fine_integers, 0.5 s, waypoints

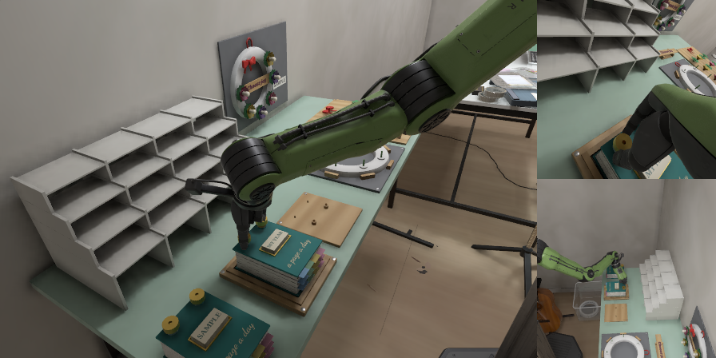R 427 -540 82, 12 -2 -99, -72 -69 -7, 12, tips 15 27 125, 15 65 125, 7 44 63, -10 43 56. Base. Camera 719 -131 518, -56 -64 -53, -73 68 -5
42732,-53977,8204,-28593,12185,-1910,1245,1455,2696,12536,1507,6481,12549,675,4400,6281,-1004,4290,5570,0,0,0

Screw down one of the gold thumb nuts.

42899,-54063,8119,-31706,-2837,-454,1665,1475,2441,12420,1507,6881,12549,674,4185,7035,-1002,4169,6212,-4,0,2
